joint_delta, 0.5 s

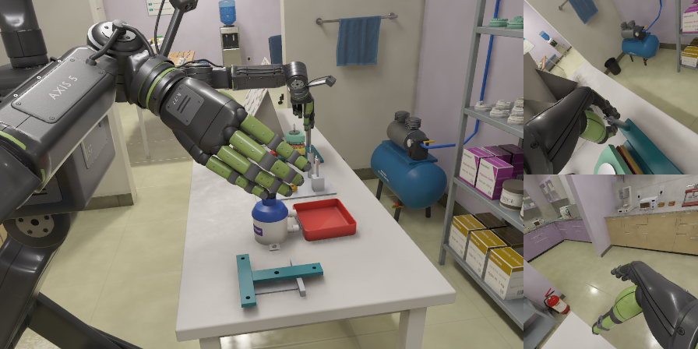R joints 92 80 -60 142 54 -106 141, 418 -344 328, 73 18 -66, 24 -97 0, 96, tips 15 -12 123, 21 106 124, 4 106 125, -13 107 122, -28 104 102. L joints 80 38 -78 43 43 -78 80, 654 490 91, 5 2 -100, -34 -94 -3, 8, tips 9 -31 124, 25 -52 126, 10 -57 125, -10 -39 69, -21 -40 61. Torso joints 436. Base. Camera 355 -784 497, 9 91 -41, 99 -13 -6

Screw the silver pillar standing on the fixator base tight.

Rt500500500i500500500r500500500 L500500500500500500499511t504506500i501493500m494498500r500500500l500500500 B500500500
